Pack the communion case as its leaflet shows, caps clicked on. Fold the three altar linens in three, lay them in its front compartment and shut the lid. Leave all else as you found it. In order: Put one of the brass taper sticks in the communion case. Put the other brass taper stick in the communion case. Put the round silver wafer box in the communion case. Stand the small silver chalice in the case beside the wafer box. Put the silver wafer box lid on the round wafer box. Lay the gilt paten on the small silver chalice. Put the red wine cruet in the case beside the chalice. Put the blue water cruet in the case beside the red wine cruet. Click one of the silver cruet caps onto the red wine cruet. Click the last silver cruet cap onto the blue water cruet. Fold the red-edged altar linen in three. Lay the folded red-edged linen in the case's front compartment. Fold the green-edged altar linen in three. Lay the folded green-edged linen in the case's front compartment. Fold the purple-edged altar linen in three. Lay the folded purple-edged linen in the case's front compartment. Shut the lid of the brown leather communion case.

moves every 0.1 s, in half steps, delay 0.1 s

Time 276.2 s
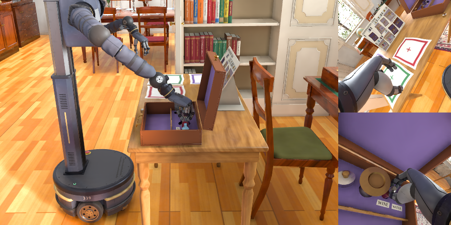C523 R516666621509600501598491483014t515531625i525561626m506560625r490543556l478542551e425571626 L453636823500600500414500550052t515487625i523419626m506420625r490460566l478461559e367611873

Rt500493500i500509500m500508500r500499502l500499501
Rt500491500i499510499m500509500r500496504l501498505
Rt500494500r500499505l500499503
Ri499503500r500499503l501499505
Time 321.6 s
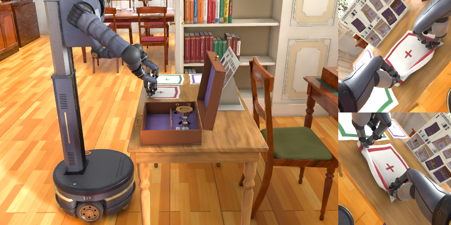C523 R470681755499600500594501535000t514537626i524550626m506551626r490543556l478542551e453603671 L473674796500600500406500533000t515460625i522454624m507453626r490457556l478458551e380637840

R516474498 L524488500
R518474498 L524488500
R520476498 L524484500
R522476498e512476496 L524484500
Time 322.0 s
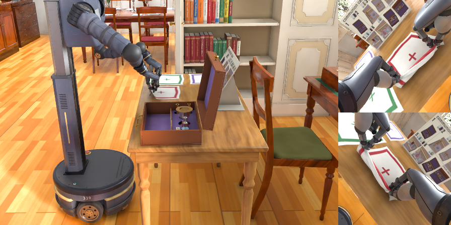C523 R474676754499600500594501535000t514537626i524550626m506551626r490543556l478542551e454600669 L478672795500600500406500533000t515460625i522454624m507453626r490457556l478458551e385638839

R524478498e512476496 L524484498
R526478498e510480496 L524484498
R526480498e508482496 L524482500
R526480498e508482496 L524482500
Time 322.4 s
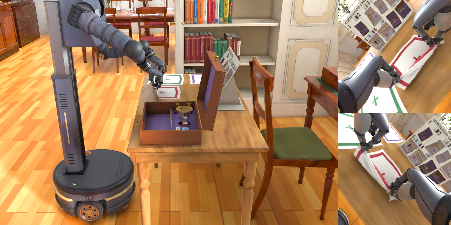C523 R480671754499600500594501535000t514537626i524550626m506551626r490543556l478542551e457595669 L483668795500600500406500533000t515460625i522454624m507453626r490457556l478458551e391638838

R526480498e506484496 L524484498
R526480498e506484498 L524484498
R526480498e508480498 L524482500
R526480498 L522484500
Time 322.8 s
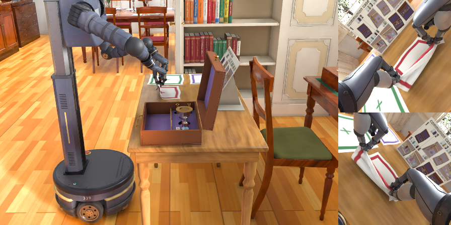C523 R485667753499600500594501535000t514537626i524550626m506551626r490543556l478542551e458591668 L489664795500600500406500533000t515460625i522454624m507453626r490457556l478458551e397638837

R526480498 L524484500
R526480498 L524484500
R524480498 L522484500
R520482498 L520486498
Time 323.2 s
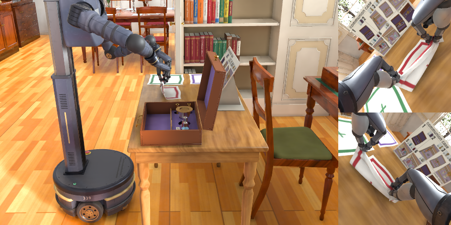C523 R491662753499600500594501535000t514537626i524550626m506551626r490543556l478542551e459588668 L494661795500600500406500533000t515460625i522454624m507453626r490457556l478458551e403637836

R518486498 L516488498
R514488498 L512490500
R508492498 L508494500
R504496500 L504496500
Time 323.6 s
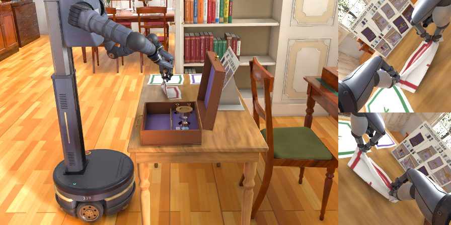C523 R494660753499600500594501535000t514537626i524550626m506551626r490543556l478542551e460586667 L497659794500600500406500533000t515460625i522454624m507453626r490457556l478458551e406636836

R502498500
hold
hold
R504500500 L502498500
R508500498 L504496500
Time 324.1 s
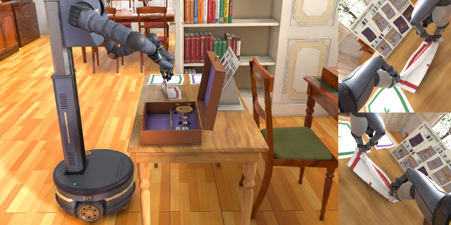C523 R494659753499600500594501535000t514537626i524550626m506551626r490543556l478542551e460586668 L497658794500600500406500533000t515460625i522454624m507453626r490457556l478458551e407636836

R514500498 L510492500
R520498498 L514488500
R528498498e506488506 L518486498
R532498498e506490506 L520486498
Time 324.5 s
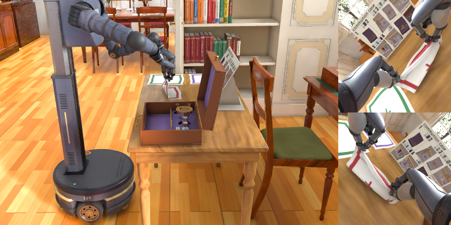C523 R498659752499600500594501535000t514537626i524550626m506551626r490543556l478542551e461584668 L499656794500600500406500533000t515460625i522454624m507453626r490457556l478458551e410636835

R536498498e506492506 L522488500
R536500498e506492508 L526490500
R534498498 L526492500
R532500498 L526494498
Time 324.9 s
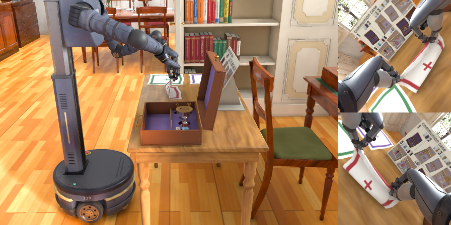C523 R506659752499600500594501535000t514537626i524550626m506551626r490543556l478542551e462583670 L505654794500600500406500533000t515460625i522454624m507453626r490457556l478458551e416634834

R530502498 L526500498
R528504498 L528506500
R526510500 L528514502
R526516500 L528518502
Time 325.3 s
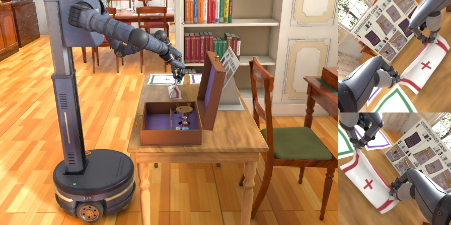C523 R513660751499600500594501535000t514537626i524550626m506551626r490543556l478542551e463583672 L511655794500600500406499533000t515460625i522454624m507453626r490457556l478458551e420633832

R524520500 L528524502
R522522500 L528528502
R518524500 L524530500
R514526500 L518530500
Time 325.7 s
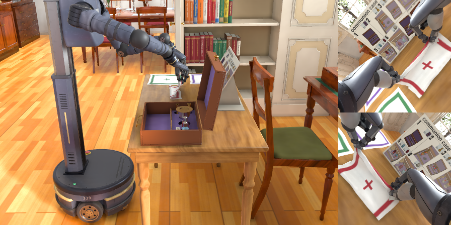C523 R518664751499600500594501535000t514537626i524550626m506551626r490543556l478542551e463586675 L517660794499600500406499533000t515460625i522454624m507453626r490457556l478458551e423632830

R510526500e500510512 L512528502
R504524500e500508510 L504526502
R500524500e498512508 L496522500
R498524498e496514506 L490520500
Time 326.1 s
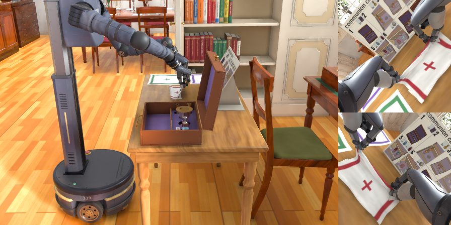C523 R520670752499600500594501535000t514537626i524550626m506551626r490543556l478542551e463588678 L519666794500600500406500533000t515460625i522454624m507453626r490457556l478458551e423632830

R498520500 L486516500
R498516500 L488514500
R498512500 L492508500
R498506500 L494504500
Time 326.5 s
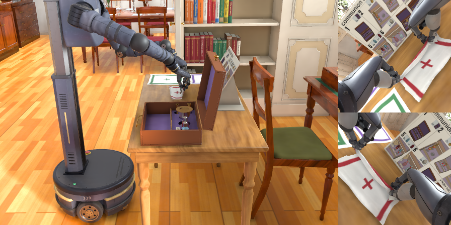C523 R519674751499600500594501535000t514537626i524550626m506551626r490543556l478542551e462590679 L517670794500600500406500533000t515460625i522454624m507453626r490457556l478458551e420633830

R500502500 L496502500
hold
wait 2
R498500500 L498500500
L496500500
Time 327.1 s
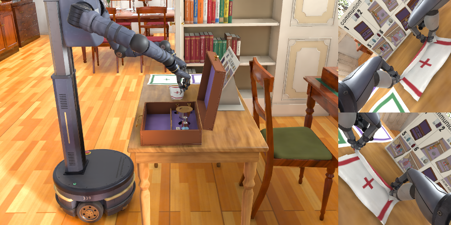C523 R519675751499600500594501535000t514537626i524550626m506551626r490543556l478542551e462591679 L516670794500600500406500533000t515460625i522454624m507453626r490457556l478458551e420634830

R494502498 L490502500
R492502498 L486504500
R490502500 L482504500
R490502500 L478506498
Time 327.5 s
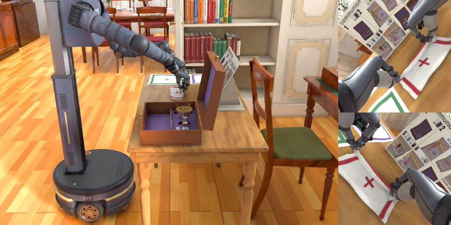C523 R518675751499600500594501535000t514537626i524550626m506551626r490543556l478542551e462591678 L514671794500600500406500533000t515460625i522454624m507453626r490457556l478458551e417635831

R488506500 L476510498
R488506498 L476512498
R488506498 L478512498
R490508500 L480514498
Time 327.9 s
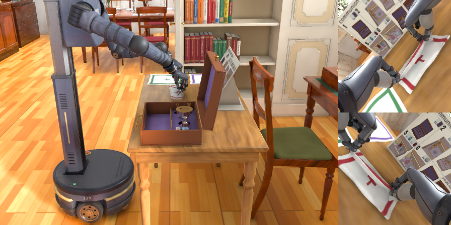C523 R515676751499600500594501535000t514537626i524550626m506551626r490543556l478542551e461592677 L508673794500600500406500533000t515460625i522454624m507453626r490457556l478458551e412636831

R490510500 L480516498
R492510498 L482518498
R494508498 L484520498
R494508498 L488518498
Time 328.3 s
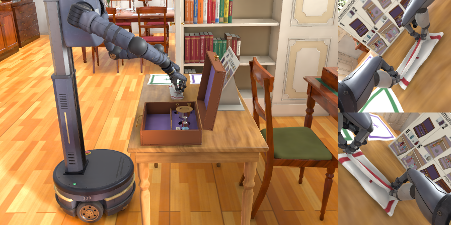C523 R513679751499600500594501535000t514537626i524550626m506551626r490543556l478542551e460594677 L504677793500600500406500533000t515460625i522454624m507453626r490457556l478458551e408637832

R494508500 L490516500
R496506500 L492514500
R498504500 L496508500
L498504500
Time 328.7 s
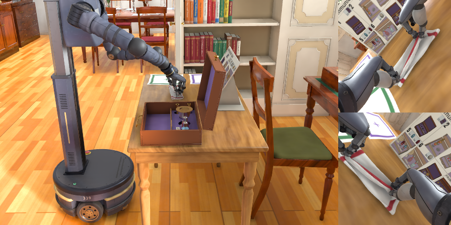C523 R512680751499600500594501535000t514537626i524550626m506551626r490543556l478542551e460595677 L502680793500600500406500533000t515460625i522454624m507453626r490457556l478458551e406638832

hold
hold
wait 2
R500504500 L500502500
R500506500 L500504500
